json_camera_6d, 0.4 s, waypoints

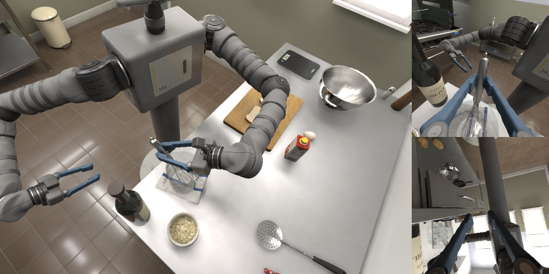R -439 137 818, 65 -30 69, -67 -66 34, 38. L -130 45 652, -91 -7 40, 28 -81 52, 19. Camera 815, 8 -52 -85
{"right": {"position": [-0.439, 0.137, 0.818], "rotation": [-0.356, 0.686, 0.635, -0.668, -0.662, 0.341], "gripper": 0.038}, "left": {"position": [-0.130, 0.045, 0.652], "rotation": [-0.288, -0.589, -0.755, 0.285, -0.806, 0.520], "gripper": 0.019}}

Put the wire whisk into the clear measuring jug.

{"right": {"position": [-0.439, 0.137, 0.818], "rotation": [-0.356, 0.686, 0.635, -0.668, -0.662, 0.341], "gripper": 0.038}, "left": {"position": [-0.136, 0.056, 0.673], "rotation": [-0.333, -0.591, -0.735, 0.285, -0.806, 0.519], "gripper": 0.000}}
